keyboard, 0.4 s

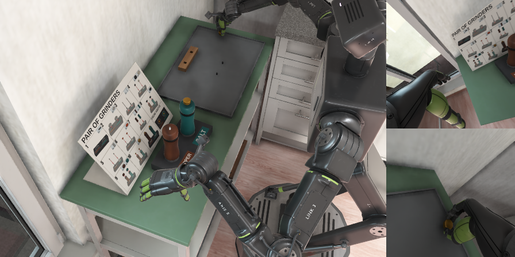R 132 1268 1586, 1 100 1, -21 -1 98, 19, tips 15 30 124, 24 64 125, 6 65 125, -10 40 61, -21 40 55. L -77 1060 602, 0 100 0, 97 0 -23, 96, tips 15 12 123, 21 -106 124, 4 -106 125, -13 -107 122, -28 -104 102. Base. Camera 2085, 0 78 62, 100 0 0

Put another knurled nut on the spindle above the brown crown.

R> a15 r51 s48 q5 x15 ring 0 1 -3 little 0 1 -2
